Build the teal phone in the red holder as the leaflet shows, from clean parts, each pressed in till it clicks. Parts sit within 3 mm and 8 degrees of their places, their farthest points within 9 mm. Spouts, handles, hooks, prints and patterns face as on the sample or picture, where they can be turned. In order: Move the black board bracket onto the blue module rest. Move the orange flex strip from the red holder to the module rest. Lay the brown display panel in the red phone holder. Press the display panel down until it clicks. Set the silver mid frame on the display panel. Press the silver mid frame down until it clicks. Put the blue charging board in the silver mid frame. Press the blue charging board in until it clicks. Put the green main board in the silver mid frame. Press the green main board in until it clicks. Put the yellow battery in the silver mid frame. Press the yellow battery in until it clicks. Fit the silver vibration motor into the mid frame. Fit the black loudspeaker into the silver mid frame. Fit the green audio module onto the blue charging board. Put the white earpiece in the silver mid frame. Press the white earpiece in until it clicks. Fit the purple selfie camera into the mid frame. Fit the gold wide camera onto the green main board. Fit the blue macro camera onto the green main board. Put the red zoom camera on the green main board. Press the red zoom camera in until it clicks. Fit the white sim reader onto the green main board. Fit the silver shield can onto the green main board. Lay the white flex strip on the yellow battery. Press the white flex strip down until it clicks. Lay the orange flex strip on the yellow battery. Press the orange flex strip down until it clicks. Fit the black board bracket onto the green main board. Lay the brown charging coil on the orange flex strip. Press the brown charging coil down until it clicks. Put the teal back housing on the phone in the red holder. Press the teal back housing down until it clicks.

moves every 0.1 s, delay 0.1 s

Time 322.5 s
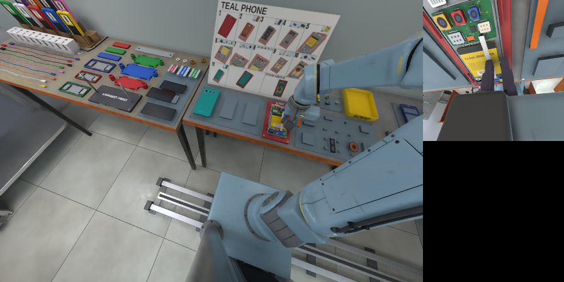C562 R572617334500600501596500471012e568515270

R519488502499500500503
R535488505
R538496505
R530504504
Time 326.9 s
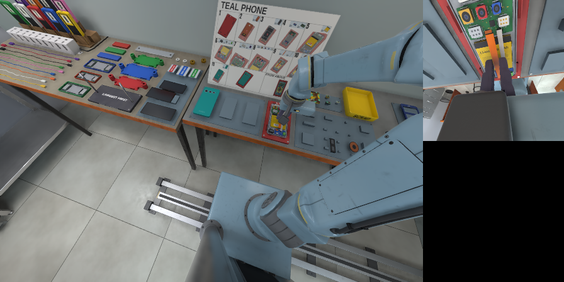C562 R566614336500600500596500471010e565514270

R500500500
hold
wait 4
R500503500e506501503
R500507500499500500500
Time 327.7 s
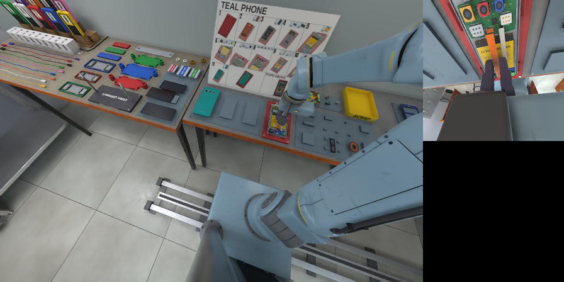C562 R565614336500600500596500471010e565514270

R501507500
R500505500
R500502500
hold
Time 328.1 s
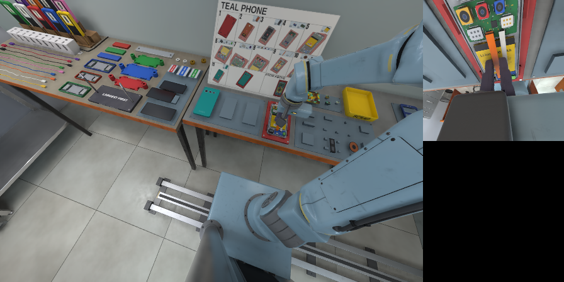C562 R565617336500600499596500471010e568515272

hold
R500501500
R501502500
hold
hold
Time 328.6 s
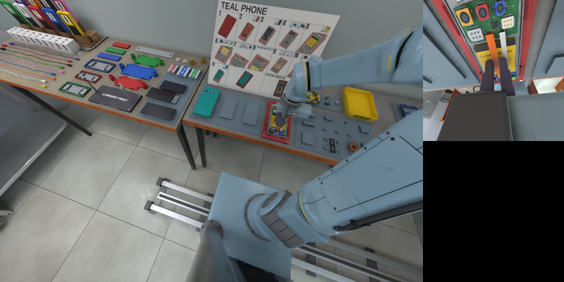C562 R565617336500600499596500471009e568515273

R500500500499501500510
R499500500499501500505
R499500500500500500500
R499499500
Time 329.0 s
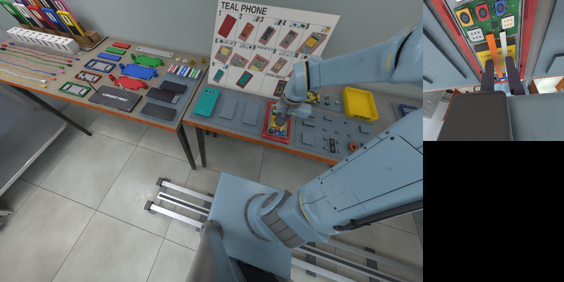C562 R565617336500600498595500470017e568515273

hold
hold
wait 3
R500497500501500500500
R500493500
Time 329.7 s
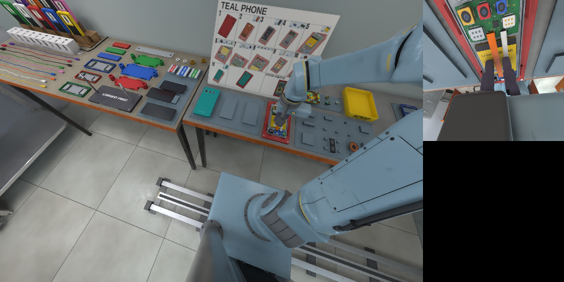C562 R565617336500600498595500470015e568515273

R503495499501500500500
R506499498
R507501497
R506502498
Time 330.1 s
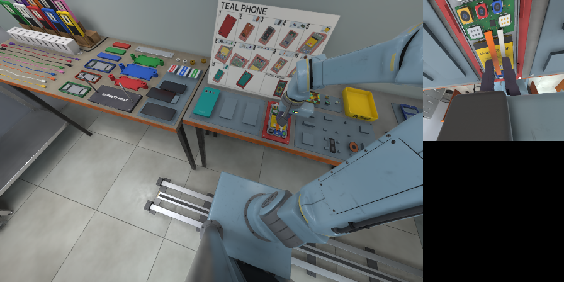C562 R566615336500600500595500470015e567515271

R503504499
R501506500
R500506500
R500506499
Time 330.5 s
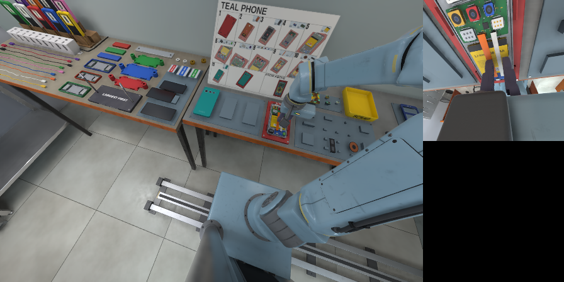C562 R568616335500600500595500470015e568515271

hold
hold
R500499499
R501493499499501500540
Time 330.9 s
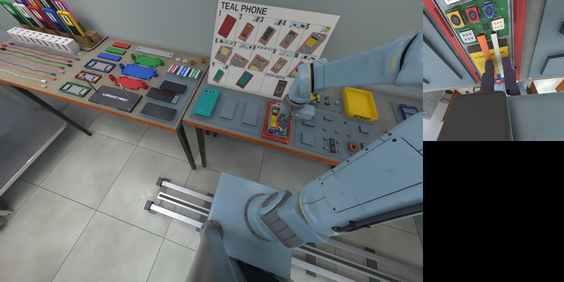C562 R568617335500600500595500470015e568515272

R507486497500507500540
R516485494500515500540
R526489490500524499536
R533494488500531500500
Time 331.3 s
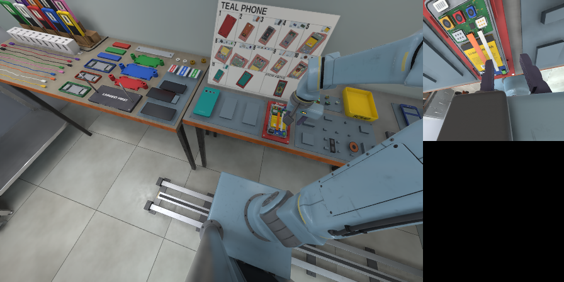C562 R571612334500600500591500460041e565514268

R537497485500535500500
R539499485500536500500
R539500485500536500500
R541501485500537500500
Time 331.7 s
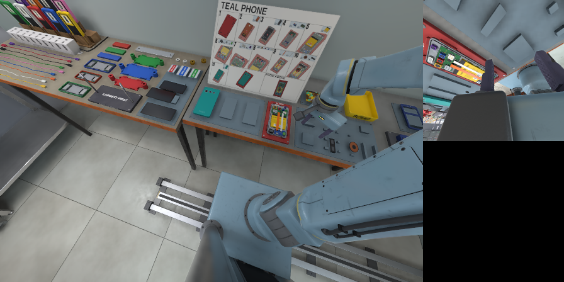C562 R589611327500600500554500416064e565513265

R540502484500537500500
R539502484500537499500
R536502486500534499500
R531503488500529500500
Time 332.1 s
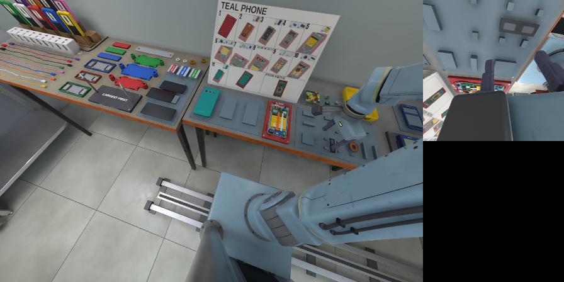C562 R606611320500600500501500400064e569514264

R523505491500521500500
R514507495500514500500
R507504498
R502501499
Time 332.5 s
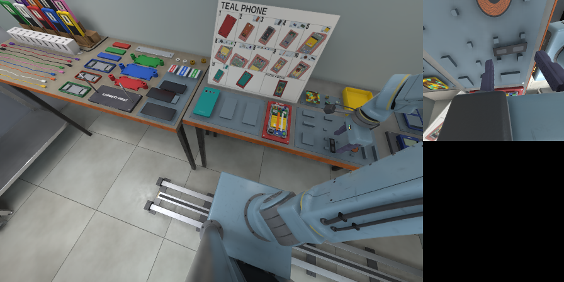C562 R615614317500600500472500404064e574515265

R500500500499500500500
hold
R500500500500500500500
hold
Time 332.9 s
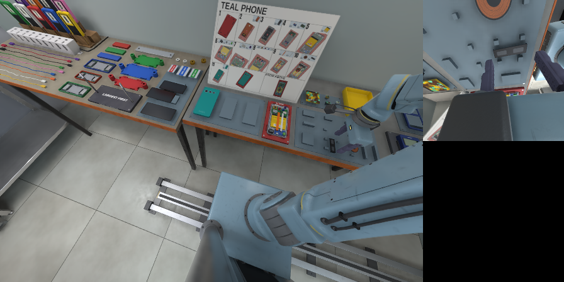C562 R616614317500600500472500404064e574515266

hold
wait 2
R500505500
R499510501e508502500
R499510501
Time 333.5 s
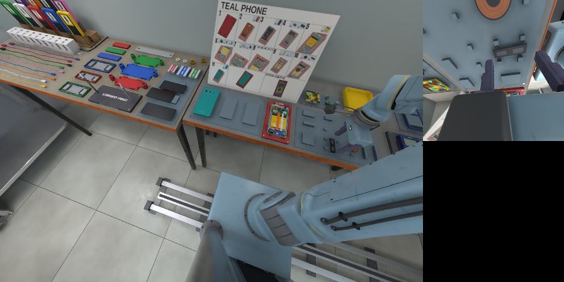C562 R616614317500600500472500404064e575515266

R500508500
R500507500
R500507500
R500505500
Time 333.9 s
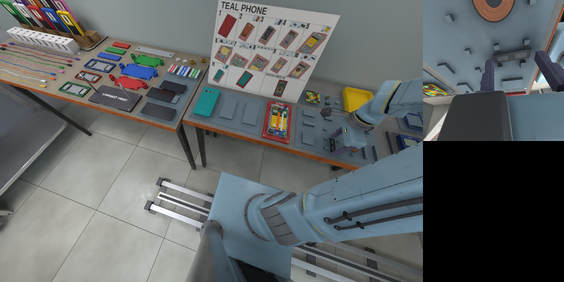C562 R615618317500600500472500404064e578516266

R500504500
hold
hold
hold
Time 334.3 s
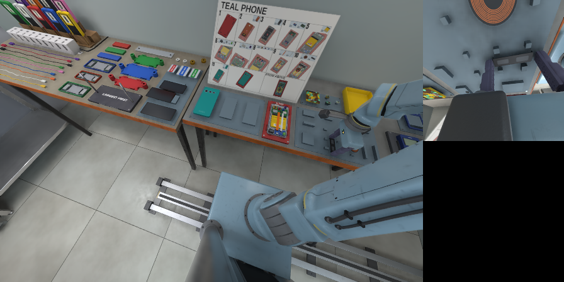C562 R615620317500600500472500404064e579516267

hold
R500499500
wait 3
R500501500
hold
hold
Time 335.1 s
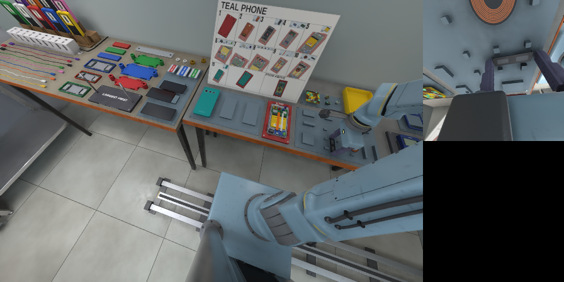C562 R615620317500600500472500404064e578516267

hold
R500500500500500500491
hold
hold
R500500500500500500492
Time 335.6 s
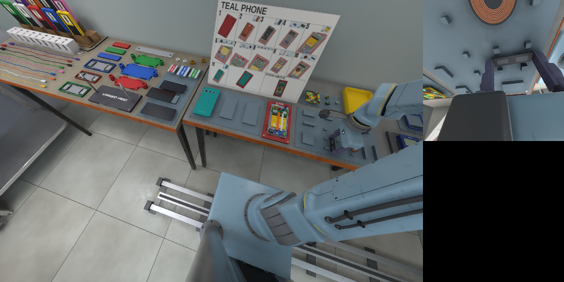C562 R615620317500600500472500404059e579516267

hold
hold
hold
hold
R500493500
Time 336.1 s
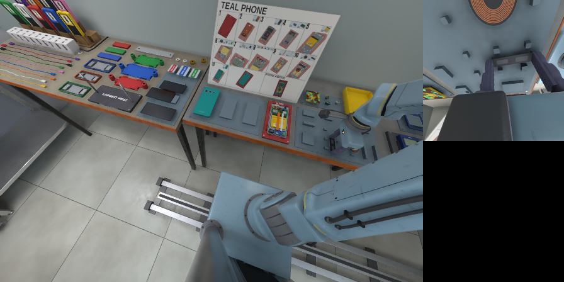C562 R615620317500600500472500404059e579516267

R499486501500499500500
R492482506501493500500
R483482511500485500500
R472486517500476500500
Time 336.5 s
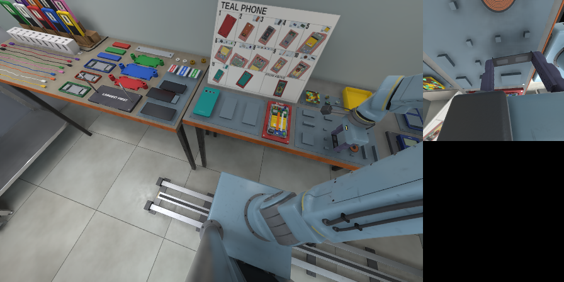C562 R613614319500600501479501402059e575515265

R464492523500469500500
R460496525500466500500
R458498526500464500500
R457500527500463500500
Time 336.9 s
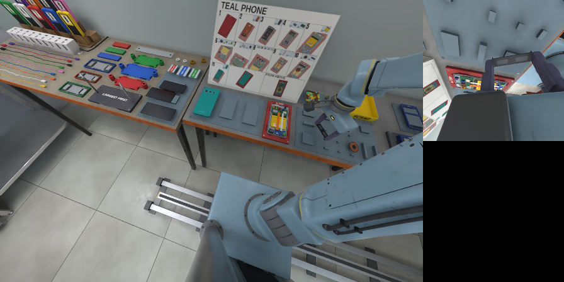C562 R597610329500600500526500404059e570514266

R457502528500462500500
R457502527500463500500
R457502527500464501500
R461503525501466500500
